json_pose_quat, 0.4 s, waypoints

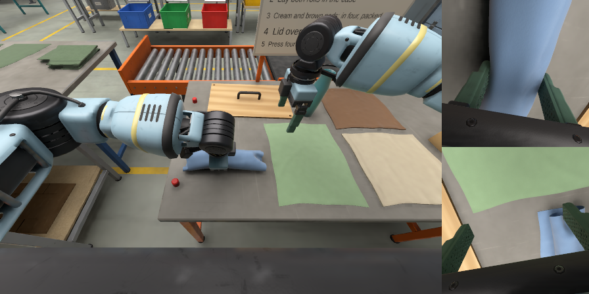R 577 -205 141, -1 0 -100, -100 1 1, 110. L 483 5 42, 34 -1 -94, 94 0 34, 56. Base. Head 0 53. Camera 197 0 477, 60 0 -80, 0 -100 0
{"right": {"position": [0.577, -0.205, 0.141], "rotation": [0.004, 0.703, -0.711, 0.000], "gripper": 0.110}, "left": {"position": [0.483, 0.005, 0.042], "rotation": [0.126, 0.697, 0.696, 0.117], "gripper": 0.056}, "base": [0.000, 0.000, 0.000], "head": [0.001, 0.925]}

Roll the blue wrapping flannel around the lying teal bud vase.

{"left": {"position": [0.484, 0.005, 0.043], "rotation": [0.041, 0.706, 0.706, 0.033], "gripper": 0.050}}
